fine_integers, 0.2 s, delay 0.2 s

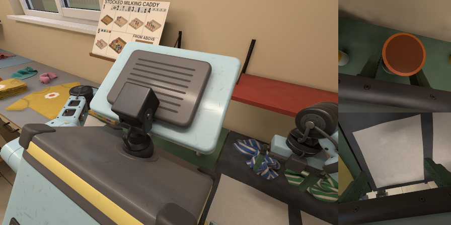R 373 -327 204, 0 0 -100, 0 -100 0, 110. L 691 270 46, 64 -1 -76, -1 -100 0, 49. Base. Camera -35 -173 607, 72 39 -57, 50 -86 5
37288,-32746,20362,-31414,-2,-9,11000,69132,26978,4576,29462,-107,10763,4931,0,0,0

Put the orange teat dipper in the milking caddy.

37287,-32745,20365,-31412,-8,-9,11000,68990,26938,5183,29461,-98,10765,3443,-2,1,0
